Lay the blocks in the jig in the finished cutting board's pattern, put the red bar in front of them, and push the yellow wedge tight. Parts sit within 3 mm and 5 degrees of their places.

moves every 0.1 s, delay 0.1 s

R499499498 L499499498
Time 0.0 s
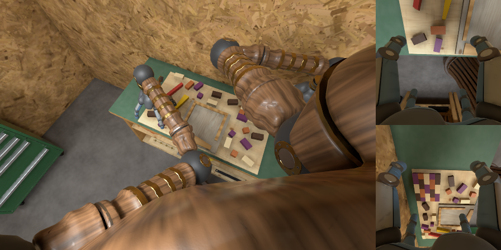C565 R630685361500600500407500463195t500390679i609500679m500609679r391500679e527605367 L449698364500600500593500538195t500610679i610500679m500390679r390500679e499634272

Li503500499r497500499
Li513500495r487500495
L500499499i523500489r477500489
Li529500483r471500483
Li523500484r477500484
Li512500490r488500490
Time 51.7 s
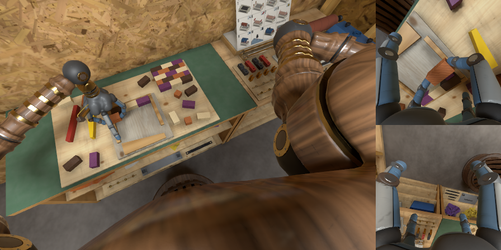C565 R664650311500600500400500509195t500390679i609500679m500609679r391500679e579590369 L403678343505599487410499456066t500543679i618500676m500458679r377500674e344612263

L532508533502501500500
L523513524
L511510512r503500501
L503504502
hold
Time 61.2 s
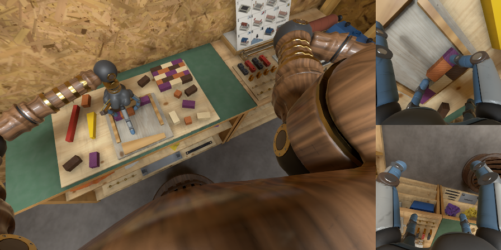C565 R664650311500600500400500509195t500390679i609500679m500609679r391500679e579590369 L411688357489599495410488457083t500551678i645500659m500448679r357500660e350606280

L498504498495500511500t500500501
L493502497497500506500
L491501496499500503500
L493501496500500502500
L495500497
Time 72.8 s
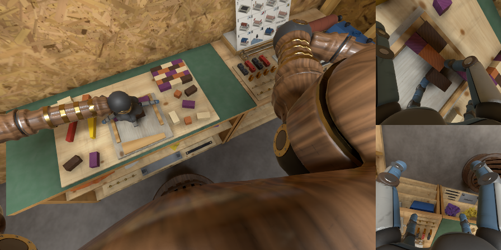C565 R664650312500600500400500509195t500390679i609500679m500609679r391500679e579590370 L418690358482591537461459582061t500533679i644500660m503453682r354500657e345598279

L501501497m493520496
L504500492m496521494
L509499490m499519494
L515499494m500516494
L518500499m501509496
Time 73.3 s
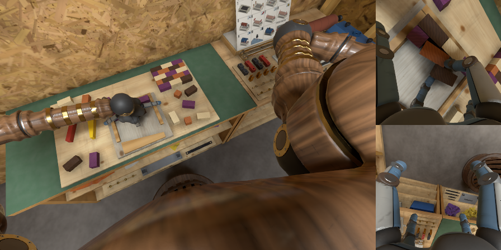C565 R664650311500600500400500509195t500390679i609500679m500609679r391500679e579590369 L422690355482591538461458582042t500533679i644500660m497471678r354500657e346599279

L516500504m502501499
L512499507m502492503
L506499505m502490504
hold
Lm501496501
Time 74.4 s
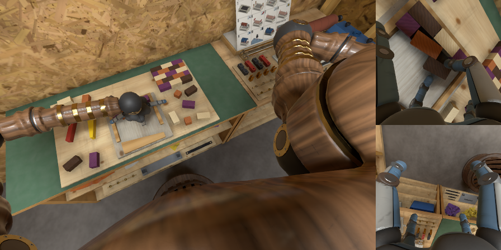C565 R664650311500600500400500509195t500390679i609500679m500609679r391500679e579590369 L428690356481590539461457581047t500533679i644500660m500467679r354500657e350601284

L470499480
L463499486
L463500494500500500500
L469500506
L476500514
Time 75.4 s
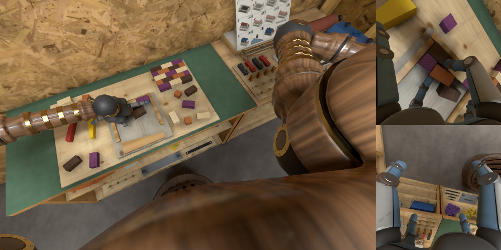C565 R664650311500600500400500509195t500390679i609500679m500609679r391500679e579590369 L405690356481589540461455581047t500533679i644500660m500466679r354500658e338592270

hold
hold
hold
L502499495i502500498
L504496492t500496499i501500499m500505499r501500501
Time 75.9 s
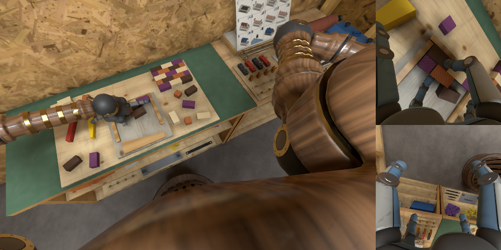C565 R664650311500600500400500509195t500390679i609500679m500609679r391500679e579590369 L404690357481589541461455580047t500533679i644500660m500466679r354500658e338592270

L509486495496499498500t500499500i503500498m500501500r501500500
L516478501491497495500t500497499i502500498m500504499
L530483506483493490500t500501501i503500497m500499501r498500498e517512523
L541493508476490486500r497500497e528525531
L540502507476491486500r497500497
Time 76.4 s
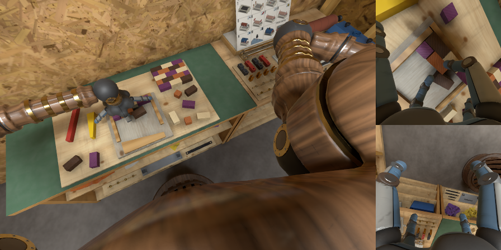C565 R664650312500600500400500509195t500390679i609500679m500609679r391500679e579590369 L415683357489597522451475584043t500531679i645500658m500469679r358500661e341592276

L530506505482494490500r495500496
L516506501491497495500r495500496
L504502499498499498500
L499500498
hold
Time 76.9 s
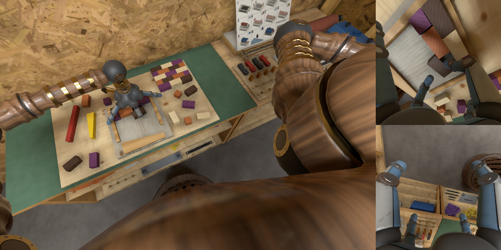C565 R664650311500600500400500509195t500390679i609500679m500609679r391500679e579590369 L426685357500600500443500582044t500532679i646500657m500468679r355500658e351599286

L499500500500500500500
hold
hold
L500505499500498500500
L500510499500497500500
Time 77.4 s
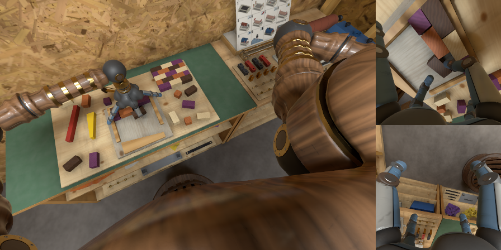C565 R664650311500600500400500509195t500390679i609500679m500609679r391500679e579590369 L426686358500600500443500582044t500532679i646500657m500468679r354500657e351599286

L500511499
L499509499
L499506499
L499503499
hold
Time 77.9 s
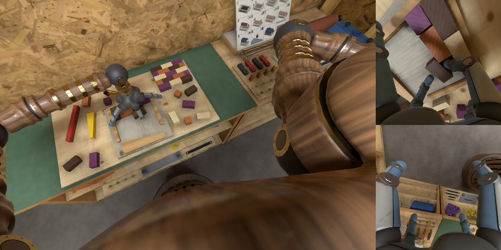C565 R664650311500600500400500509195t500390679i609500679m500609679r391500679e579590369 L426691358500600500441500581044t500532679i646500657m500468679r354500657e352602286

L500500498
hold
hold
L499500499t500496500m500503500
L499501499t500491500m500509500
Lt500487500m500513500
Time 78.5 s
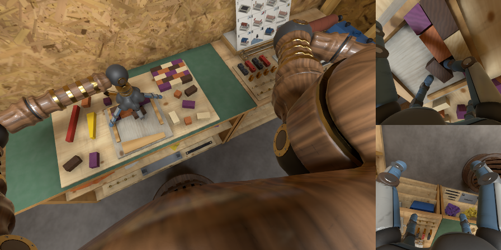C565 R664650311500600500400500509195t500390679i609500679m500609679r391500679e579590369 L426691358500600500441500581043t500531679i646500657m500468679r354500657e352602286

Lt500498499m500502499
Lt500497496i497500503m500506495r502500502
Lt500493494i493500506m500513491r506500505
L503498499501503500500t500489494i493500506m500516491r508500506
L506496500501506500500i492500506m500514493r508500506
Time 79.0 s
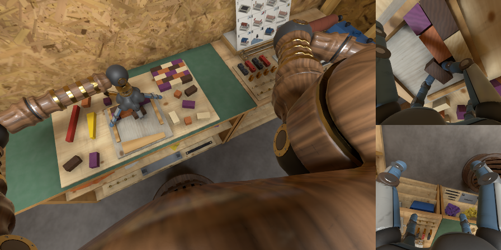C565 R664650311500600500400500509195t500390679i609500679m500609679r391500679e579590369 L426692358500600500441500581031t500526678i644500660m500475678r356500659e353602286

L507496501500509500500t500489494i492500506m500514493r508500506
L507497502500511500500i492500506r508500506
L504498502500509500500i492500505m500515493r508500505
L501498501500506500500t500489495i492500505r508500505
Li492500505r508500505
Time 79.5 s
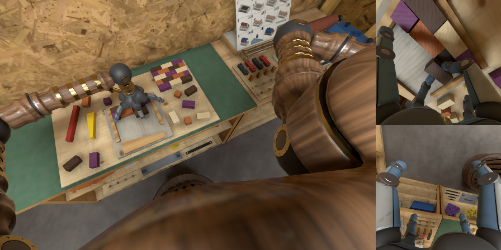C565 R664650311500600500400500509195t500390679i609500679m500609679r391500679e579590369 L429691359500600500454500589030t500525678i631500669m500475678r369500669e354600289

Li492500505r508500505
Li493500504r508500504
hold
L499500499500501500500t500491495m500514493
L498501500t500493497m500511495r504500501
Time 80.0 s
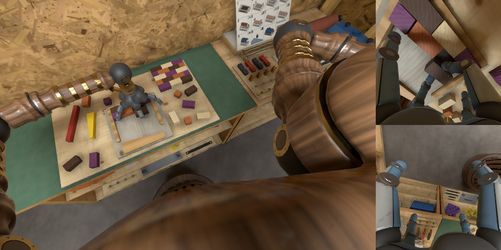C565 R664650311500600500400500509195t500390679i609500679m500609679r391500679e579590369 L429690359500600500456500590030t500525678i620500676m500474678r381500676e354600289

L496502501t500494497i499500500m500509496r503500501
L495502500t500495498m500507497
L495501498t500496498i499500500m500506497r499500500
L496500497i499500500m500505498r498500499
L497500497t500497498i501500499r496500498
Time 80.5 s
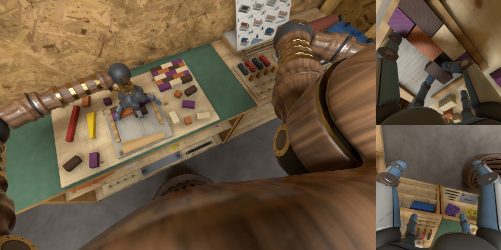C565 R664650311500600500400500509195t500390679i609500679m500609679r391500679e579590369 L427692360500600500457500590032t500525678i619500676m500474678r384500677e354600289

L498500498i504500498m500504498r495500498
Lt500497499i505500497r494500497
Li505500497r495500497
Li505500498r495500498
Li504500498r496500498
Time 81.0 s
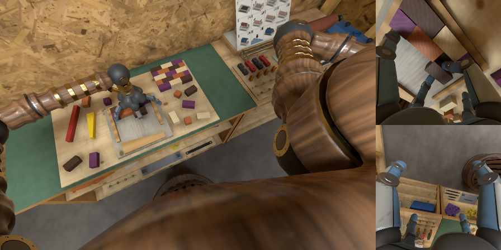C565 R664650311500600500400500509195t500390679i609500679m500609679r391500679e579590369 L427692359500600500457500590032t500526678i622500673m500474678r377500673e353600288

hold
L500499498501500500500t500499499m500502499
L501498497t500501500i499500501m500501500r501500501
L502497496504500502500m500499500e498496500
L502496495509500504500t500501500m500498500r502500501
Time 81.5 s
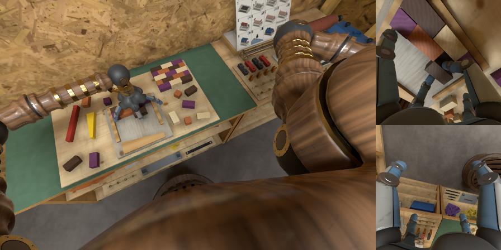C565 R664650311500600500400500509195t500390679i609500679m500609679r391500679e579590369 L427692359499600501457499590034t500527679i626500672m500473678r374500672e353600288

L502496495513500506500t500502500m500497500
L503496496516500507500t500503500m500497500
L502496500517500507500t500505500i508500495m500496500r491500494
L499497507515500507500t500505500i514500491m500496500r485500490
L495499513512500506500i514500490r485500490
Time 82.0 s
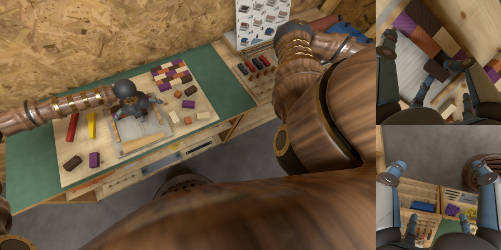C565 R664650311500600500400500509195t500390679i609500679m500609679r391500679e579590369 L428690360488595527459470586043t500531679i629500670m500469678r371500670e351600285

L491501518509500505500i511500491r488500492
L490502515506500503500i505500496m500499500r492500494
L493501509504500501500i508500493r496500496
L496500503r498500498
Lr497500497
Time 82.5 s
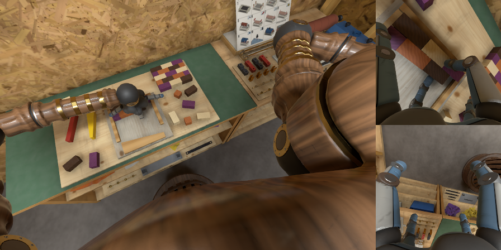C565 R664650311500600500400500509195t500390679i609500679m500609679r391500679e579590369 L424690367482590539461457582049t500534679i642500662m500465679r357500660e351600286

Li505500496m501501500r497500497
Lr495500496
Li503500497m501502500
Li501500499r497500497
L500499498m501503500
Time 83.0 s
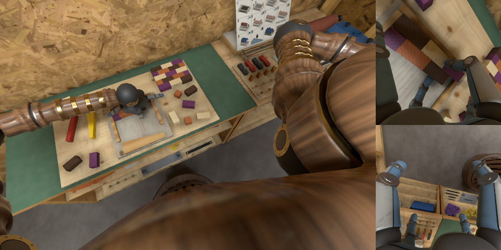C565 R664650311500600500400500509195t500390679i609500679m500609679r391500679e579590369 L424690367482590539461457582049t500534679i646500657m500465679r354500658e351600286

L501499495
L503495493
L506480495500499499500
L511466502499497498500m499500500
L528470514497492493500m499499500
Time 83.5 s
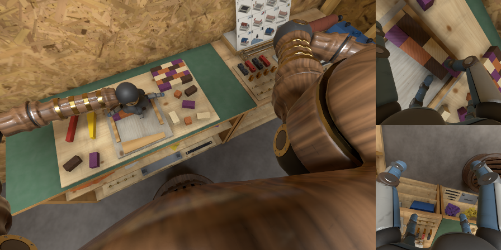C565 R664650311500600500400500509195t500390679i609500679m500609679r391500679e579590369 L426684366482591539460458581047t500534679i646500657m501467679r354500658e351599286

L546483525495486488500
L555493529494483487500
L556497529493482487500e548516535
L555499529493482487500e549512533
L554500529493482488500
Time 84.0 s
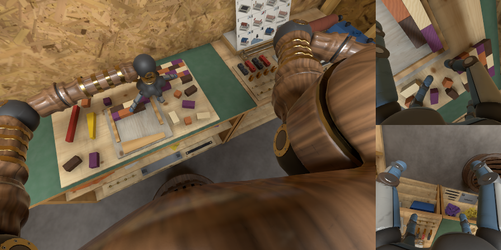C565 R664650311500600500400500509195t500390679i609500679m500609679r391500679e579590369 L452678379494597524431478569048t500534679i646500657m500466679r354500657e368604301

L554506527493483489500
L550514526493484490500
L536525518495488492500
L519531510498494495500
L506522503501498498500e511508500
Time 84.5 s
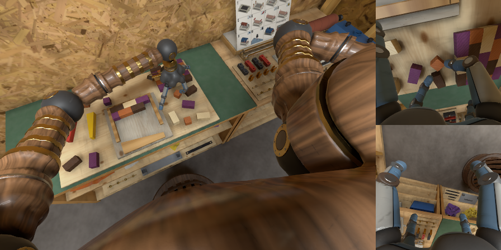C565 R663650311500600500400500509195t500390679i609500679m500609679r391500679e578590369 L477686392505599510412500548048t500534679i646500657m500466679r354500657e395610313

L500508500
hold
hold
hold
L500510499500501500500
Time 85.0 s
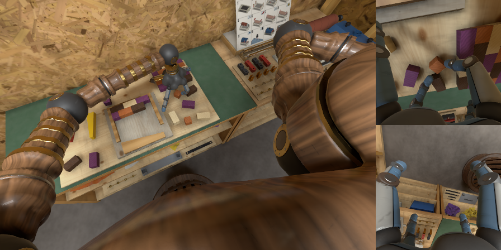C565 R664650311500600500400500509195t500390679i609500679m500609679r391500679e578590369 L478690393506599511412500548048t500534679i646500657m500466679r354500657e398612314

L500518500500503500500
L500514499
L499505499
hold
hold
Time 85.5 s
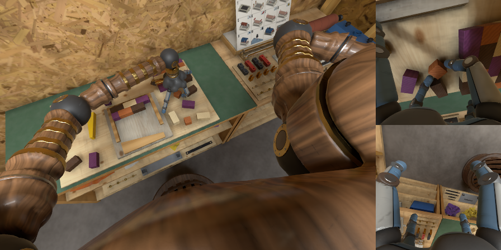C565 R664650311500600500400500509195t500390679i609500679m500609679r391500679e578590369 L478696393506599511413500550048t500534679i646500657m500466679r354500657e399614313

hold
L500500499t500495500m500506500
Lt500489500m500512500
Lt500488500m500513500
Lt500491500m500506499
Lt500498498i498500502m500506496r501500501
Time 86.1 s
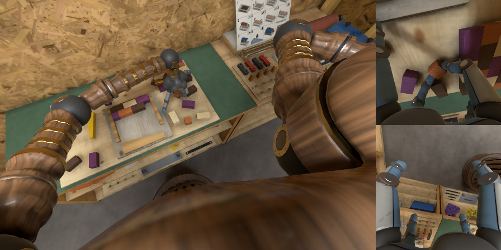C565 R664650311500600500400500509195t500390679i609500679m500609679r391500679e578590369 L478696393506599511413500550032t500525680i646500657m500474681r354500657e399614313

Lt500494494i494500505m500514491r507500506
Lt500490492i493500506m500520488
L499496499i492500506m500517491r508500506
L498479498t500488494i492500506r508500506
L495461495501502500500i492500506r508500506
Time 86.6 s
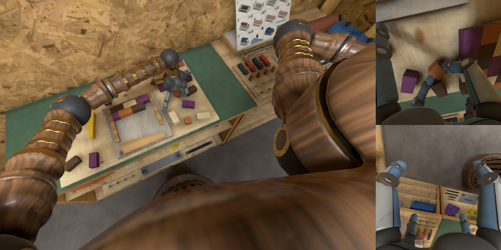C565 R664650311500600500400500509195t500390679i609500679m500609679r391500679e578590369 L478695393506599511413500550030t500526678i638500664m500476678r362500664e399614313

L481458485500508500500i492500505r508500505e473483498
L466465474499515500500i492500505r508500505e459485489
L455478468499520500500i492500505r508500505e452492479
L450490463499523500500i492500505r508500505e451497472
L449498461499524500500i492500505r509500505e452498468
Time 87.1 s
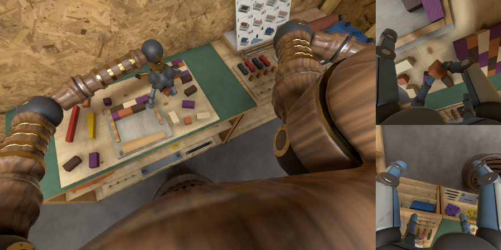C565 R663650311500600500400500509195t500390679i609500679m500609679r391500679e578590369 L463678382509599510428499569030t500526678i626500672m500476678r374500672e381608307

L450503463499524500500e456498466
L459509469499520500500e467501470
L470513477499515500500e478502477
L484511486499508500500i501500499r502500501
L494505495
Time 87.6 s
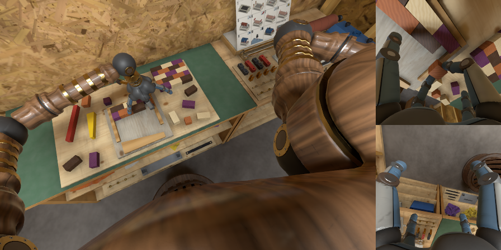C565 R664650311500600500400500509195t500390679i609500679m500609679r391500679e579590369 L443682366512599507457499590030t500526678i619500676m500476678r382500676e360608290

L499501499499500500500
Lt500488494i498500501r501500500
hold
hold
hold
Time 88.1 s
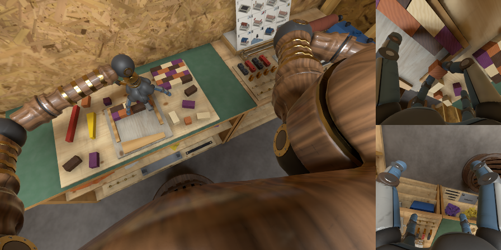C565 R664650311500600500400500509195t500390679i609500679m500609679r391500679e579590369 L442682366512599506457500590030t500526678i619500676m500476678r384500677e359609289

L497507499t500489495i499500500m500513494r501500500
L496514499501500501500t500491496m500510495
L496513498t500493497i499500500m500508496
L496509497t500494498i498500500m500507497
L497508497t500495498i499500500m500507497r499500500
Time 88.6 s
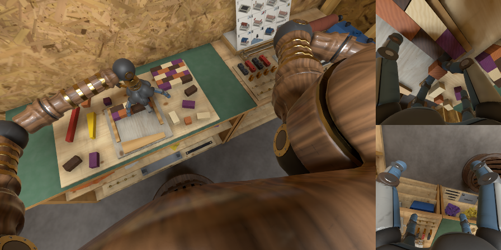C565 R664650311500600500400500509195t500390679i609500679m500609679r391500679e579590369 L441687366511599506457499590031t500526678i617500677m500475679r385500677e359610288

L499509497i502500499m500506498r497500499
L500509498t500496498i504500498r496500498
L500508499i506500498m500506498r495500497
L500504499i506500497r494500497
Li505500497m500506497r494500497
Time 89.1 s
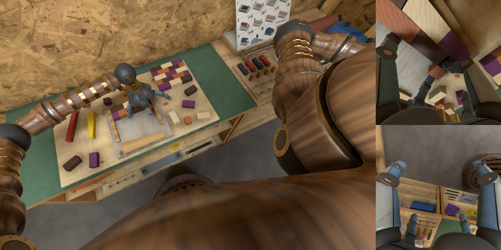C565 R664650311500600500400500509195t500390679i609500679m500609679r391500679e579590369 L440692365511599506457499590032t500526678i621500675m500474679r380500675e360613287

Li504500498m500505498r495500498
Li504500498r496500498
Lt500497499i502500499m500504499r498500499
L499498498501500500500t500499500i499500501m500501500r501500500
L498497496502500501500t500501500i497500501m500499500r502500501
L499497495506499503500t500501500r502500501
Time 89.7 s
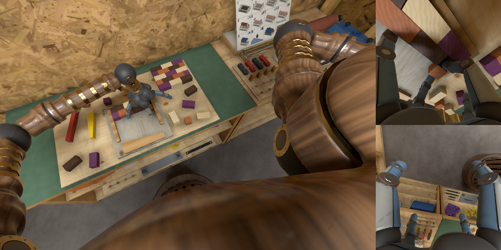C565 R664650311500600500400500509195t500390679i609500679m500609679r391500679e579590369 L440692365511599507457498590033t500526679i626500672m500474680r374500672e359613286

L500496494510499506500t500502499m500498499
L501495494513499510500t500503499m500498499
L500494496514499512500t500506500i505500498m500494500r497500498
L498496503513499512500i513500492m500494500r488500492
L495498510511499511500i517500489r485500491
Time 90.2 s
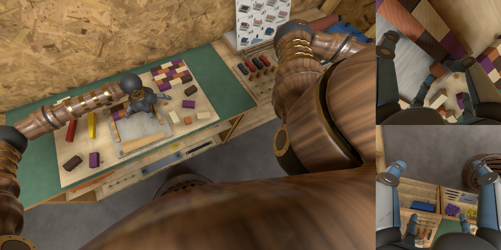C565 R664650311500600500400500509195t500390679i609500679m500609679r391500679e579590369 L440690364497597525458476587040t500531678i624500672m500471679r375500672e358612285

L493500516508499509500i514500490r487500491
L493501519506499508500i510500492r490500492
L495501514504499505500i506500495
L497501506r497500497
L498500501502500500500i502500498
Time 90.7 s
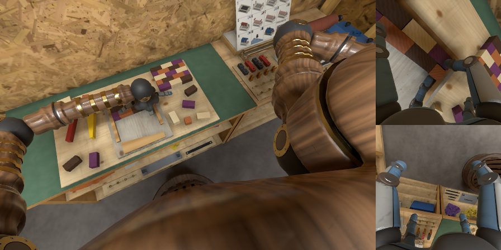C565 R664650311500600500400500509195t500390679i609500679m500609679r391500679e579590369 L437690372482591538461458582048t500534679i643500659m500466679r361500664e362611291

L499499499i501500499
Lr495500496
Lm500502499r494500495
Lr495500496
Lr495500496
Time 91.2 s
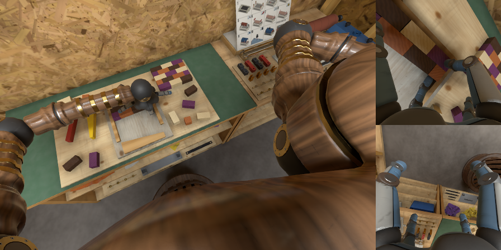C565 R664650311500600500400500509195t500390679i609500679m500609679r391500679e579590369 L436690373482590539461457581049t500534679i646500657m500465679r361500663e362611291

L500499497t500506500m501495499r495500496
L502498493t500512500m501488499r495500496
L504489492500499500500t500516500m500482500
L505472495t500512500m500487501
L516467495499493496500r498500498
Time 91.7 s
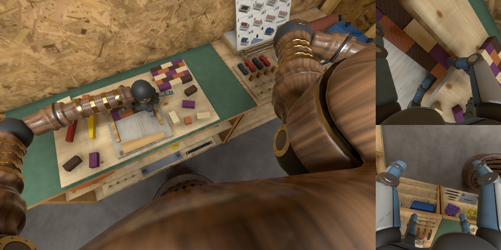C565 R664650311500600500400500509195t500390679i609500679m500609679r391500679e579590369 L437688371482590539461457581070t500545679i646500657m500455678r356500659e362611290

L537477491497484491500
L553489489495478488500
L558495489495475488500e547525520
L558498488495474489500
L557499487495475489500
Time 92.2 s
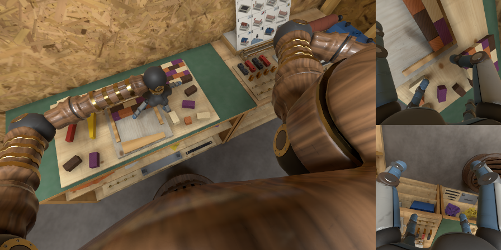C565 R664650311500600500400500509195t500390679i609500679m500609679r391500679e579590369 L458678367486595529432470567083t500552679i646500657m500449679r356500659e376617298

L556500487495475490500
L556499488495474491500
L557500488494474492500e547504517
L557501488494475492500e543496518
L555504490494475493500e545502512
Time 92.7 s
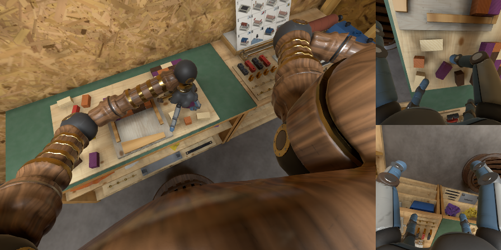C565 R664650311500600500400500509195t500390679i609500679m500609679r391500679e578590369 L489678361493599513404490527083t500552679i646500657m500449679r356500659e402627306

L553512489493475494500e547509504
L542521490494480495500
L525528494497488497500
L510526497499495498500
L502513499
